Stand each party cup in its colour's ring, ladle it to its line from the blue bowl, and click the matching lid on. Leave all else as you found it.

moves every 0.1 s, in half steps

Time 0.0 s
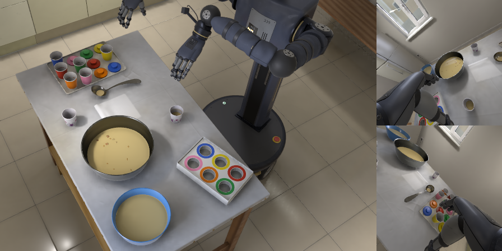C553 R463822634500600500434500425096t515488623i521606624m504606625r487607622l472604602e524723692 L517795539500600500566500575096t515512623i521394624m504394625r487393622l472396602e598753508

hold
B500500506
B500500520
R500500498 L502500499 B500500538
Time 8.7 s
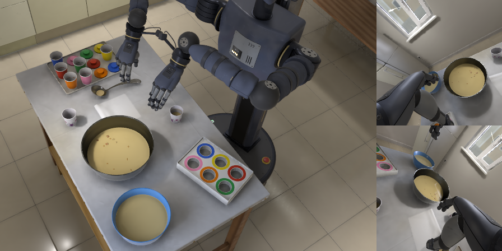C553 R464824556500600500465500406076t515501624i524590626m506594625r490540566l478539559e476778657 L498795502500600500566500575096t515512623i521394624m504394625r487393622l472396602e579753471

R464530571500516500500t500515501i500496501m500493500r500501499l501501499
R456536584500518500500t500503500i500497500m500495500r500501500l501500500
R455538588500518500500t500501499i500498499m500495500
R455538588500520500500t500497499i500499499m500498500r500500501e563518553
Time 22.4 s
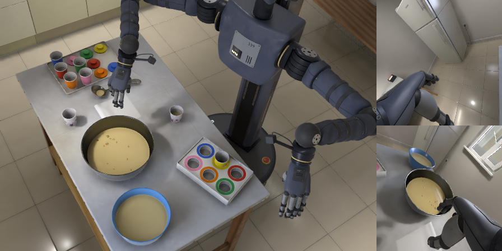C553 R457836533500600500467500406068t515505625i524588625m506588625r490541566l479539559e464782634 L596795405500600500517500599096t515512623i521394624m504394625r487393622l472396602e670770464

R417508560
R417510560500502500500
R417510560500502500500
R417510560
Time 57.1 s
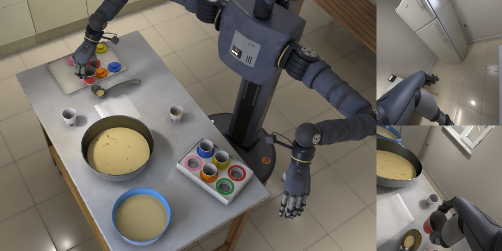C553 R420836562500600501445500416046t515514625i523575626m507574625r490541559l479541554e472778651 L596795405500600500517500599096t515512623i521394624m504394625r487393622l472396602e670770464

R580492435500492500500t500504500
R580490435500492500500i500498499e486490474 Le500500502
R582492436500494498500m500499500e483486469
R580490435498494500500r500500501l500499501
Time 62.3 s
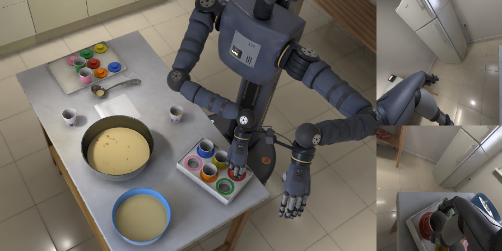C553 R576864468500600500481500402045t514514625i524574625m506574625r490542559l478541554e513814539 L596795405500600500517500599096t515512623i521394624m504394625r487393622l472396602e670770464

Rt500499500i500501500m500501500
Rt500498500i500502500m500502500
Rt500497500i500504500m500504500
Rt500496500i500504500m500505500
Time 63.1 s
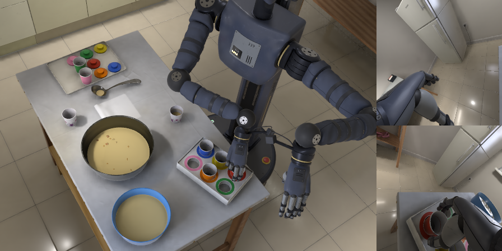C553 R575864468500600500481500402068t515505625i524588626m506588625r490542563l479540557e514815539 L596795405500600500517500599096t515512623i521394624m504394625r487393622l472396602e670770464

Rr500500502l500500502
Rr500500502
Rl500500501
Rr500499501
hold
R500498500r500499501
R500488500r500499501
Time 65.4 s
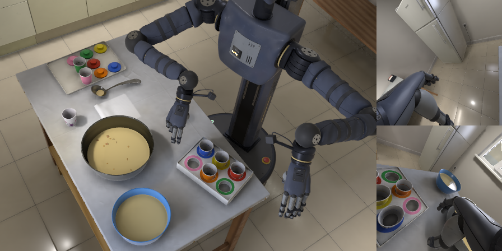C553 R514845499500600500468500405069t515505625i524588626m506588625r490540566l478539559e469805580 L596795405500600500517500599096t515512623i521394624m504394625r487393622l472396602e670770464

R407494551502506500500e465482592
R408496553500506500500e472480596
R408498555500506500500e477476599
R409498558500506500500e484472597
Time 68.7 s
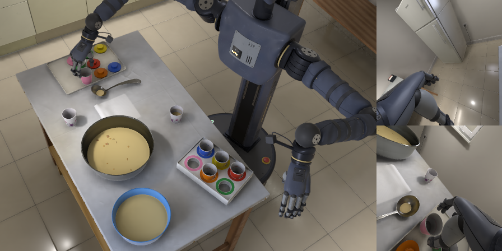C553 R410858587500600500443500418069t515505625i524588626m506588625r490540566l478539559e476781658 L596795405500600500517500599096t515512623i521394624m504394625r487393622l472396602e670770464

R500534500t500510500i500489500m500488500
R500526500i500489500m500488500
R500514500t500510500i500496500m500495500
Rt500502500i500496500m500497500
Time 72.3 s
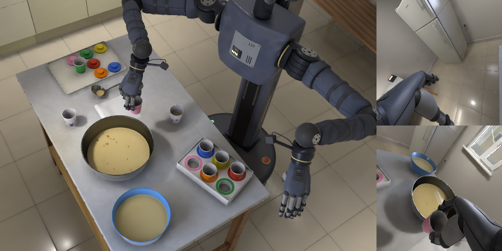C553 R473834522500600501463501407045t516515624i523576625m506574625r490542559l478541554e462792622 L596795405500600500517501599096t515512623i521394624m504394625r487393622l472396602e670770464

R580500435498492500500t499506500i500496500m500497500e496516410
R580500437498492500500e500510409
R581498438500492500500
R583498438500492500500t500504499
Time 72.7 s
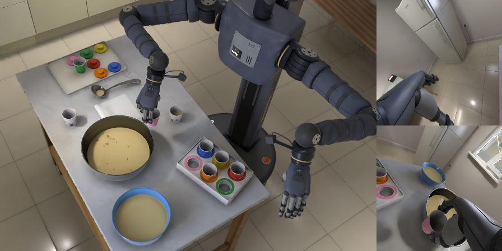C553 R491834507500600500468500405044t515515625i524575626m506573625r490542559l478541554e461795602 L596795405500600500517501599096t515512623i521394624m504394625r487393622l472396602e670770464

R585500441500492500500t501503499i500498499m500498499r500500501l501499501
R586500445500492500500t501502500r500500502
R586500445498492500500i500498500r500499503l501499502e531506411
R586500445498494500500t500505500e534502414
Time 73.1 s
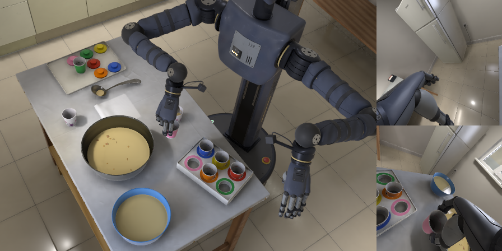C553 R509834494500600500474500403045t515514625i524575625m506573625r490541561l479540555e466798581 L596795405500600500517501599096t515512623i521394624m504394625r487393622l472396602e670770464

R587500448500494500500t500507499i500497500r499500500
R582500451500492500500t500508499l500500499
R573504456500492500500t501506500m500498500r500501498
R553514468t501504500
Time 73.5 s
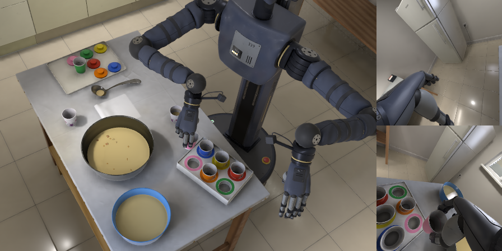C553 R526834483500600501479501402045t515515624i524575626m506573625r490541561l479540555e476799563 L596795404500600500517500599096t515512623i521394624m504394625r487393622l472396602e670770464

R536528478498498500500r500501500
R519546488t500503500r500500501l500500501
R507560496r500499502e507526504
R502562499t500502500i499498500m500499500r500499502l500500502
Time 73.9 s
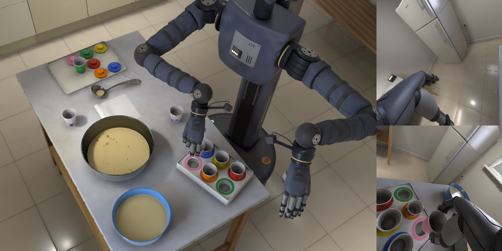C553 R532842479500600500480500402045t515514625i524575625m506573625r490541561l478540555e480804560 L596795405500600500517500599096t515512623i521394624m504394625r487393622l472396602e670770464

R500556500r500499502
R500538502r500500502l501499502
R500518502t500503500
hold
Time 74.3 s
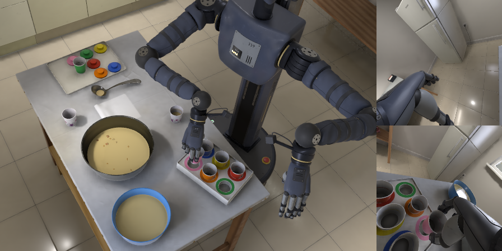C553 R533853479500600500480500402046t515513625i523575626m506573625r490541563l479539557e481808561 L596795405500600500517500599096t515512623i521394624m504394625r487393622l472396602e670770464

hold
R500500500t500504500
hold
Rr500500499l500501499
hold
R500500500
R498504500
R494512499t500503500r500500501
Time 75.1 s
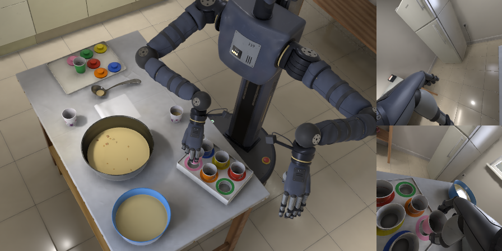C553 R533853479500600500480500402046t515514625i523575626m506573625r490541563l479540557e481809561 L596795405500600500517500599096t515512623i521394624m504394625r487393622l472396602e670770464

R492522498l500500501
R494530499
R496534499t500504499
R498530500
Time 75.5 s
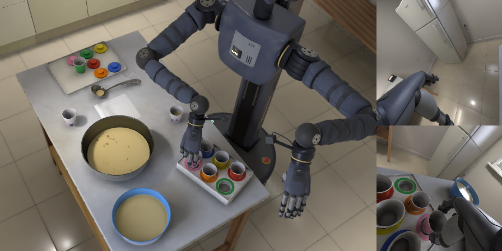C553 R531859478500600500481500402046t515513625i523575626m506573625r490541564l478540558e481812563 L596795405500600500517500599096t515512623i521394624m504394625r487393622l472396602e670770464

R500524502r500500499l501500499
R500516502t500503500
R500508500t500501500i500499500r500500499l500499500
R500504500t500499500i500501500m500501500r500500501l499500501
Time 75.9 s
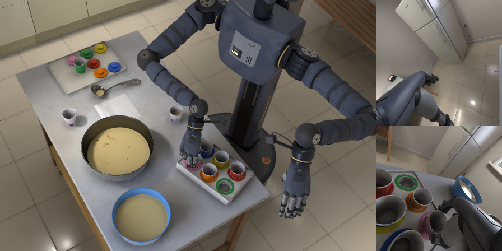C553 R531863478500600500480500402046t515513624i523575626m506573625r490541563l479540557e482814563 L596795405500600500517500599096t515512623i521394624m504394625r487393622l472396602e670770464

Rt500498500i500503500m500503500r500500501
Rt500497500i500504500m500504500
Rt500495500i500505500m500505500
Rt500491500i500511500m500513500r500500501l501500501
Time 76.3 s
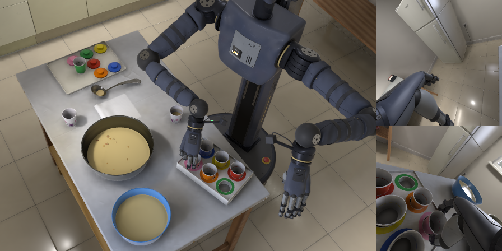C553 R531864478500600500480500402053t515510624i524579626m506577626r490541564l478540558e482814563 L596795405500600500517500599096t515512623i521394624m504394625r487393622l472396602e670770464

Rt500494500r500500502
Rt500497500
Rl500499501
Rt500501500
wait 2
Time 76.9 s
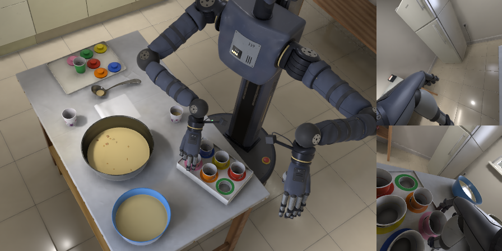C553 R531864478500600500480500402069t515505624i524588626m506588626r490541566l478539560e482814563 L596795405500600500517500599096t515512623i521394624m504394625r487393622l472396602e670770464

R500488500
R500476500e493482494
R500458500
R500442502
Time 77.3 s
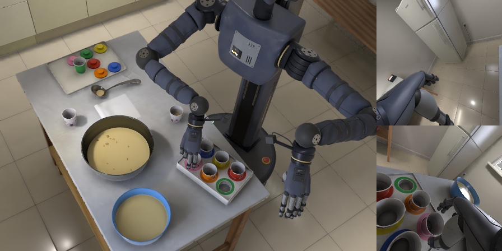C553 R531858478500600500480500402068t515505624i524588626m506588626r490541566l478539560e481811562 L596795405500600500517500599096t515512623i521394624m504394625r487393622l472396602e670770464

R497436503
R490440506
R478454515502502500500
R463470526502504500500
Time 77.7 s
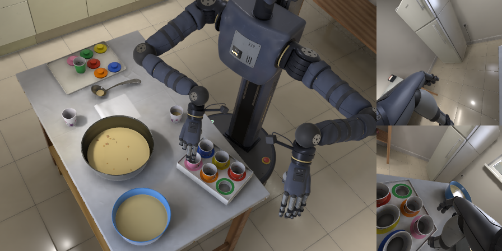C553 R529846480500600500480500402068t515505624i524588626m506588626r490541566l478539560e478805563 L596795404500600500517500599096t515512623i521394624m504394625r487393622l472396602e670770464

R445484538500506500500e463486549
R430496549500508500500e457488565
R420502556500508500500e455492580
R416502557500508500500e460492585
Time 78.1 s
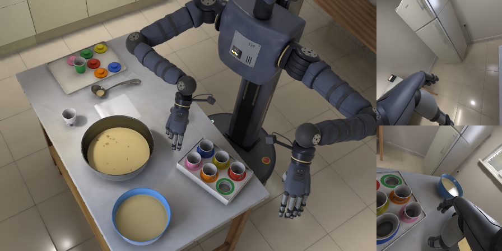C553 R514844490500600500474500403068t515505624i524588626m506588626r490541566l478539560e469803577 L596795405500600500517500599096t515512623i521394624m504394625r487393622l472396602e670770464

R416500557500508500500e466490588
R415498559500508498500e471486592
R417500562502510499500e475482593
R417500562500510500500
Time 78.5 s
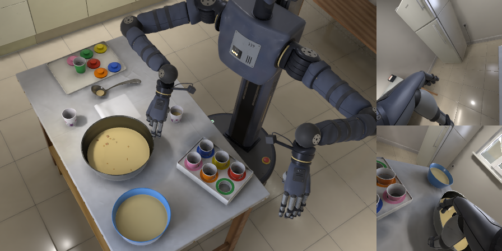C553 R496844504500600500468501405068t515505624i524588626m506588626r490541566l478539560e463800597 L596795405500600500517500599096t515512623i521394624m504394625r487393622l472396602e670770464

R419500562500508500500
R420500563502508500500
R422500565500510500500
R423500567500510500500
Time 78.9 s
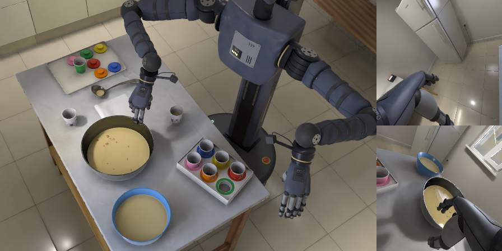C553 R478844518500600500461500408068t515505624i524588626m506588626r490541566l478539560e462796618 L596795405500600500517500599096t515512623i521394624m504394625r487393622l472396602e670770464

R423500569500508500500
R425500570500508500500
R427500570500510500500
R428500573502510500500
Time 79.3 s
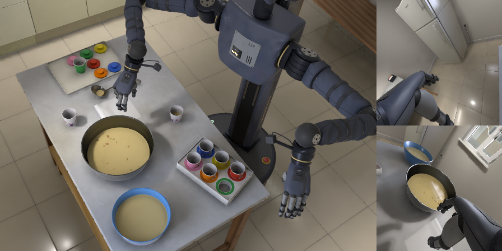C553 R464844532500600500456500410068t515505624i524588626m506588626r490541566l478539560e466790637 L596795405500600500517500599096t515512623i521394624m504394625r487393622l472396602e670770464

R428500573502510500500
R428500573500510500500
R430500575500508500500
R430500575500508500500
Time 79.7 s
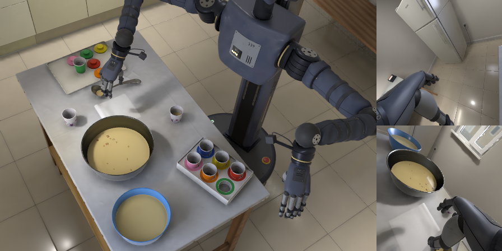C553 R448844549500600500449500414068t515505624i524588626m506588626r490541566l478539560e472784651 L596795405500600500517500599096t515512623i521394624m504394625r487393622l472396602e670770464

R430500575500510500500
R432500576500510500500
R432500576500508500500
R431500578500508500500
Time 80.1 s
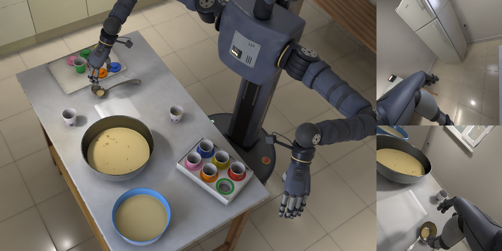C553 R431844569500600500443500418068t515505624i524588626m506588626r490541566l478539560e477778659 L596795405500600500517500599096t515512623i521394624m504394625r487393622l472396602e670770464

R431500578500510500500
R434500576502510500500
R434500576502510500500
R434500576500508500500
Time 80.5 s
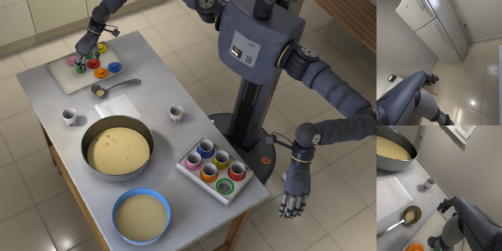C553 R418844584500600500438501422068t515505624i524588626m506588626r490541566l478539560e481775663 L596795405500600500517500599096t515512623i521394624m504394625r487393622l472396602e670770464

R436502573500508500500
R440504567500508502500
R454512552500506502500
R468524535502504500500
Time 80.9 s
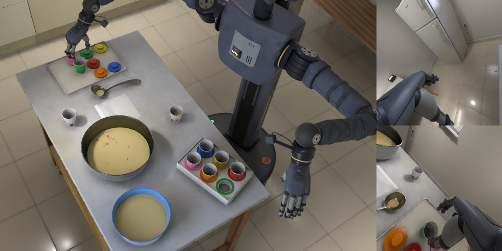C553 R403845601500600500433500426068t515505624i524588626m506588626r490541566l478539560e481775663 L596795405500600500517500599096t515512623i521394624m504394625r487393622l472396602e670770464

R481538520
R491544510500502500500
R497534503
R500518500
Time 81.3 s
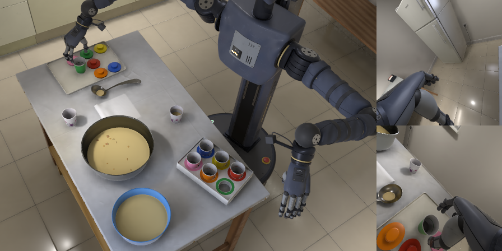C553 R401853604500600500432500427068t515505624i524588626m506588626r490541566l478539560e479777661 L596795405500600500517500599096t515512623i521394624m504394625r487393622l472396602e670770464

R500506500
hold
hold
R500506500
R502514500
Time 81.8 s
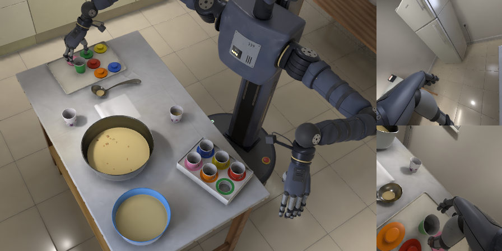C553 R401855604500600500432500427068t515505624i524588626m506588626r490541566l478539560e479778661 L596795405500600500517500599096t515512623i521394624m504394625r487393622l472396602e670770464

R502524500
R500530500
R500532498
R500530498t500504500i500498500m500496500
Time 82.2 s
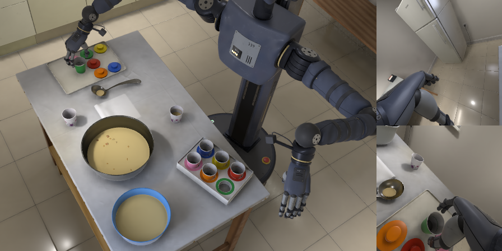C553 R401861604500600500432500427068t515505624i524588626m506588626r490541566l478539560e478779659 L596795405500600500517500599096t515512623i521394624m504394625r487393622l472396602e670770464

R500524500t500512500i500490500m500488500
R500516500m500488500
Rt500504500i500490500m500495500
Rt500498500m500499500
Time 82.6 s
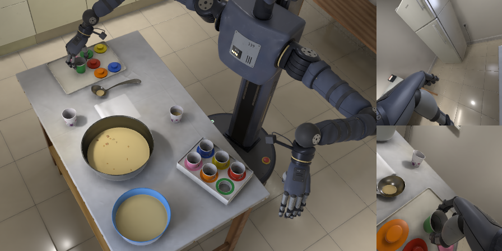C553 R401864604500600500432500427049t515514625i524579626m506579626r490541566l478539560e477781658 L596795405500600500517500599096t515512623i521394624m504394625r487393622l472396602e670770464

Rt500502499i500499499m500498499
Rt501507499m500496499r500500497l501501498
hold
Ri500498500m500496500l501500497
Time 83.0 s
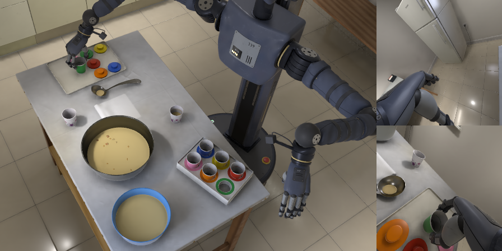C553 R401865604500600500432500427048t515515624i524578625m506578625r490541564l479540558e477781658 L596795405500600500517500599096t515512623i521394624m504394625r487393622l472396602e670770464

R500498500t500505500i500497500r500500497l500500498
R500488500l500500498
R500476500m500496499r500500497l500500498
R500456500
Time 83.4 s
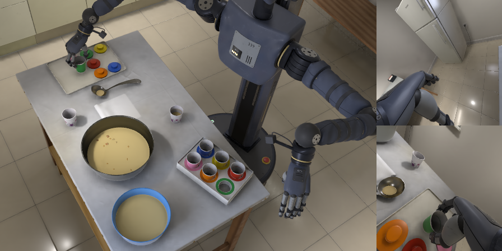C553 R401862604500600500432500427047t515515624i524577625m506577626r491540561l479540555e477780659 L596795405500600500517500599096t515512623i521394624m504394625r487393622l472396602e670770464

R500438500t500506500r499501498l500501498
R501432502
R502432499
R508438492500498500500
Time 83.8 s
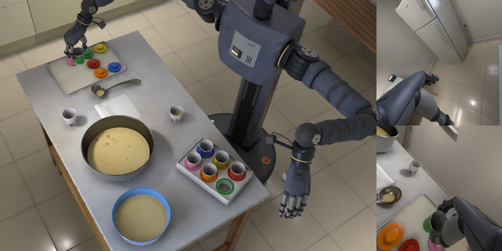C553 R401848604500600500432500427047t515515625i524577625m506577625r490541559l478541554e480776662 L596795405500600500517500599096t515512623i521394624m504394625r487393622l472396602e670770464

R517450482
R530464464500496500500
R544476449500492500500
R557486436500490500500
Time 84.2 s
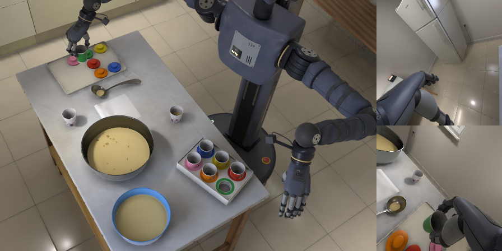C553 R407839596500600500434500425046t515516625i524577625m506577625r490541559l478541554e482774664 L596795405500600500517500599096t515512623i521394624m504394625r487393622l472396602e670770464

R566490426500490498500
R567488420500490498500
R567488420500490500500
R569488422500490500500
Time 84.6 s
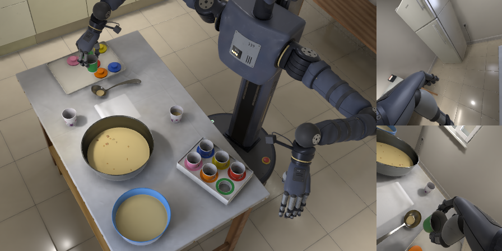C553 R422837579500600501440501420046t515516625i524577625m506577625r490541559l478541554e480775663 L596795405500600500517500599096t515512623i521394624m504394625r487393622l472396602e670770464

R569490422498490500500
R569488422498490500500
R569488422500488500500
R569490422500488500500
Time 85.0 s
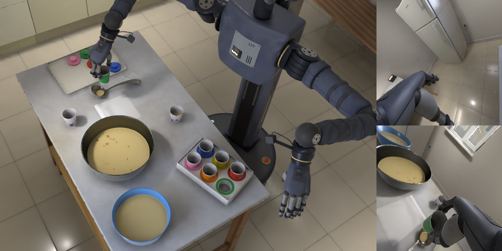C553 R437834561500600501447500415046t515516625i524577625m506577625r490541559l478541554e476779657 L596795405500600500517500599096t515512623i521394624m504394625r487393622l472396602e670770464

R569490422500490500500
R571492423500490498500e468524447
R573492423499490498500e470526439
R572492425498490500500t499505499e472530437
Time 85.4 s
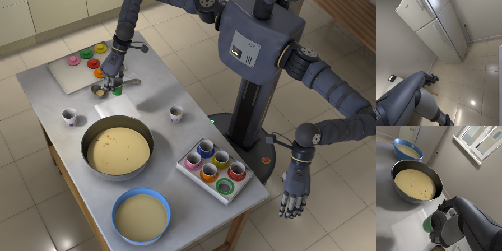C553 R452832543500600500454500411046t515516625i524577625m506577625r490541559l478541554e469786645 L596795405500600500517501599096t515512623i521394624m504394625r487393622l472396602e670770464

R574496428500488500500e474532430
R576496428500488500500e476530422
R578498429500490500500e480528417
R578498429500490500500e483524409
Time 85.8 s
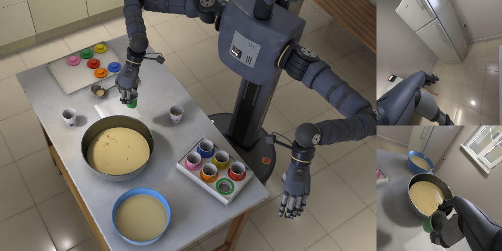C553 R469831527500600500461500408046t514516624i524577625m506577625r490541559l478541554e463792628 L596795405500600500517500599096t515512623i521394624m504394625r487393622l472396602e670770464

R577500431500490500500
R579502433500490500500
R579502433500490500500
R581502434500490500500
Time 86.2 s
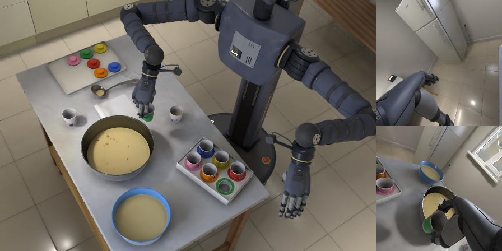C553 R484831513500600501468501405046t514516624i524577625m506577625r490541559l478541554e462798607 L596795405500600500517500599096t515512623i521394624m504394625r487393622l472396602e670770464

R582504434498490500500
R582506436498488500500
R583506438500488500500
R583508438500490500500e531506409
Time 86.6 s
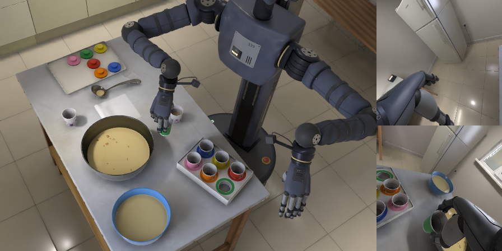C553 R504833496500600501477501403046t514516624i524577625m506577625r490541559l478541554e466802586 L596795405500600500517501599096t515512623i521394624m504394625r487393622l472396602e670770464

R585508439500490500500e536504412
R585508441498490500500e541506418
R586512443498490500500
R584510443500490500500
